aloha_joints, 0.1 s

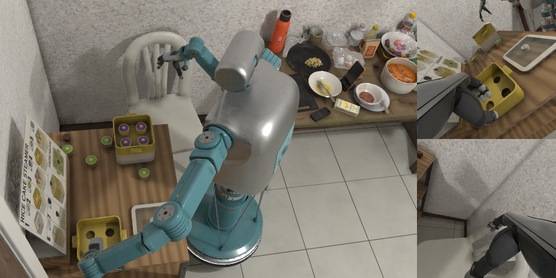R joints 29 13 -13 127 9 -108 19, 480 -201 132, 0 0 -100, 100 0 0, 96, tips 15 -12 123, 21 106 124, 4 106 125. L joints 74 101 -100 59 152 -73 -111, 253 659 86, 0 0 -100, -66 75 0, 32, tips 15 -25 124, 24 -72 125, 6 -72 125. Torso joints 291. Base. Camera -186 1049 1624, 18 -55 -81, -88 -46 12
[1.284, 1.755, -1.751, 1.035, 2.649, -1.265, -1.934, 0.33, 0.015, -0.025, 0.124, 0.024, -0.072, 0.125, 0.006, -0.072, 0.125, 0.511, 0.226, -0.232, 2.210, 0.156, -1.884, 0.335, 1.00, 0.015, -0.012, 0.123, 0.021, 0.106, 0.124, 0.004, 0.106, 0.125, 0.291, 0.000, 0.000, 0.000]

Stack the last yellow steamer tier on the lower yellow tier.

[1.318, 1.866, -1.699, 1.185, 2.594, -1.167, -1.742, 0.45, 0.015, -0.018, 0.124, 0.024, -0.076, 0.125, 0.006, -0.076, 0.125, 0.512, 0.226, -0.232, 2.210, 0.156, -1.885, 0.335, 1.00, 0.015, -0.012, 0.123, 0.021, 0.106, 0.124, 0.004, 0.106, 0.125, 0.290, 0.000, 0.000, 0.000]
